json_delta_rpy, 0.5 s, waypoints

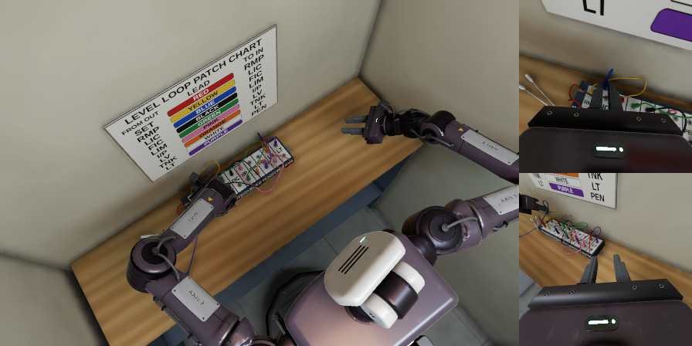R 469 -376 240, 69 49 -53, 58 -82 0, 29. L 625 121 135, 70 15 -70, 22 -98 0, 9. Base. Camera 109 148 1319, 34 -17 -93, -57 -82 -5

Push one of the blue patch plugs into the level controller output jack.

{"right": {"position": {"x": 0.2, "y": -0.1, "z": -0.1}}, "left": {"position": {"x": 9.5, "y": -3.6, "z": -46.5}, "rotation": {"roll": -0.2, "pitch": -0.2, "yaw": -0.4}, "grip": 0.00}, "base": {"forward": 0.1, "left": -0.1, "turn_left": 0.0}}
